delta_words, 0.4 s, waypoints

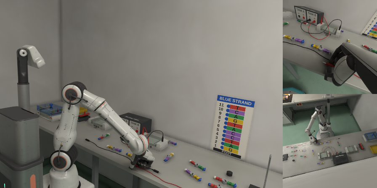R 13 720 1224, -27 94 22, 61 -1 79, 8, tips 24 46 155, 25 88 156, 9 62 106, -14 57 94, -30 55 85. Base. Camera 720, 1 21 98, 100 -7 0

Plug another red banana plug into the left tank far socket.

R right 0 tipaway 0 close 4t500505500i500497500m500500500r500500500l501500500 B500500500
